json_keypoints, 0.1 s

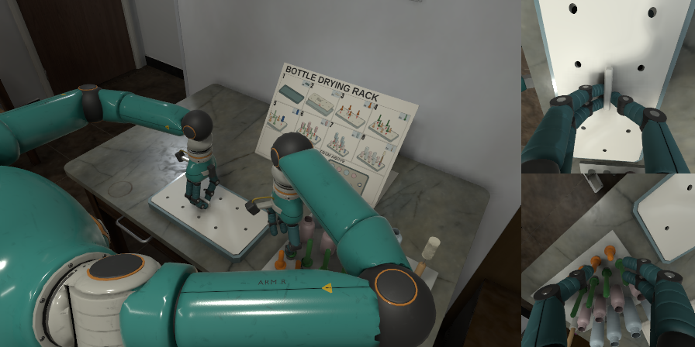R 430 -261 887, 0 1 -100, 57 82 1, 40, tips 0 -29 146, 12 28 146, -12 28 146. L 471 18 802, -4 -1 -100, 100 -1 -4, 3, tips 0 10 144, 12 -11 146, -12 -11 146. Base. Camera -6 -512 1508, 61 44 -66, 60 -80 1
{"right": {"points": [430.3, -262.1, 1007.3, 412.9, -285.9, 887.1, 447.4, -236.4, 887.5], "thumb": [0.0, -29.3, 145.7], "index": [11.5, 28.1, 146.5], "middle": [-11.5, 28.1, 146.5]}, "left": {"points": [475.6, 19.8, 922.4, 483.0, 18.0, 802.0, 459.6, 18.2, 802.9], "thumb": [0.0, 9.7, 144.4], "index": [11.5, -10.9, 146.0], "middle": [-11.5, -10.9, 146.3]}, "base": [0.0, 0.0, 0.000]}

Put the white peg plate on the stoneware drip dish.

{"right": {"points": [430.9, -261.9, 1001.2, 413.8, -284.9, 881.0, 447.4, -236.8, 881.4], "thumb": [0.0, -26.5, 145.8], "index": [11.5, 25.7, 146.4], "middle": [-11.5, 25.7, 146.4]}, "left": {"points": [475.6, 20.0, 921.4, 481.3, 18.1, 801.1, 461.4, 18.3, 801.8], "thumb": [0.0, -9.3, 133.9], "index": [11.5, 6.1, 138.7], "middle": [-11.5, 6.6, 137.8]}, "base": [0.1, -0.1, 0.000]}
